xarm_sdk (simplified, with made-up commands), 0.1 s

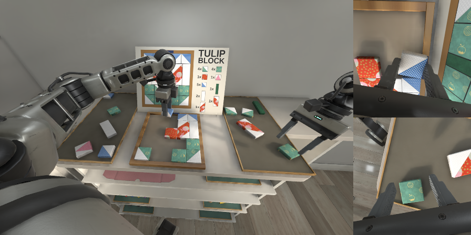R 524 -170 64, -27 21 -94, 61 79 0, 61. L 479 290 59, -1 0 -100, 97 24 -1, 43. Base. Head 29 42. Camera 113 40 410, 65 36 -67, 48 -87 0
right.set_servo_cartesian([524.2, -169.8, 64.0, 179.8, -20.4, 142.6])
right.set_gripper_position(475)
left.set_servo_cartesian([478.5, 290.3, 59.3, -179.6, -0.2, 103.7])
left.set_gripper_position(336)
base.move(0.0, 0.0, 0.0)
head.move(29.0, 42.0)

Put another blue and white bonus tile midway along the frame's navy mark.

right.set_servo_cartesian([531.5, -185.5, 57.9, 180.2, -21.6, 139.2])
left.set_servo_cartesian([486.5, 270.8, 51.1, -180.1, -0.1, 113.8])
left.set_gripper_position(243)
